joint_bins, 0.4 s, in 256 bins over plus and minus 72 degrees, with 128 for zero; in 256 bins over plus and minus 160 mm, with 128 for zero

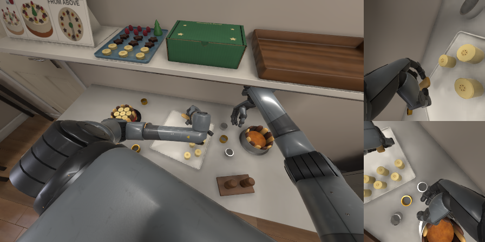R joints 56 13 -40 58 59 -100 9, 570 -44 110, -68 -24 -69, 52 50 -69, 27, tips 16 25 124, 25 68 124, 6 69 124, -13 40 66. L joints 20 40 -57 112 -9 -99 58, 491 209 72, -6 52 -85, -99 -15 -2, 12, tips 17 -26 107, 26 -65 109, 6 -44 70, -13 -40 62. Torso joints 737. Base. Head 30 56. Camera 114 38 659, 48 28 -83, 50 -87 0

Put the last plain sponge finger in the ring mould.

141 124 110 116 155 129 143 71 128 128 128 128 128 128 128 128 128 128 128 128 142 125 103 132 120 136 101 29 128 128 128 128 128 128 128 128 128 128 128 128 128 128 128 128 128 128
